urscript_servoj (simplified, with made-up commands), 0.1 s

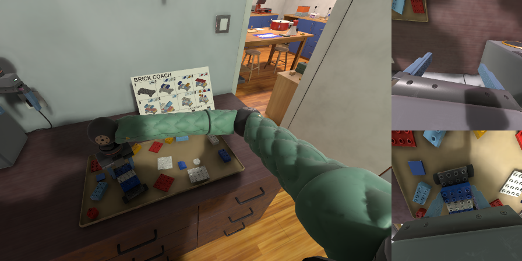R joints 71 12 -84 110 -108 98 69, 575 187 58, 0 0 -100, 45 -89 0, 62. L joints 80 66 -67 96 -93 104 -151, 775 520 262, 0 0 -100, 0 100 0, 110. Torso joints 640. Camera 146 -11 606, 73 -16 -66, -21 -98 1
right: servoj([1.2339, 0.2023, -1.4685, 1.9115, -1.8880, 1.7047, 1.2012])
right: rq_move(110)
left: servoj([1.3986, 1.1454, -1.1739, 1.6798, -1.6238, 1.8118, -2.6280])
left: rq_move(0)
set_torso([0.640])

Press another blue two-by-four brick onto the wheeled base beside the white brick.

right: servoj([1.2270, 0.2031, -1.4755, 1.9075, -1.8969, 1.6970, 1.1981])
right: rq_move(133)
left: servoj([1.3984, 1.1449, -1.1741, 1.6785, -1.6240, 1.8116, -2.6287])
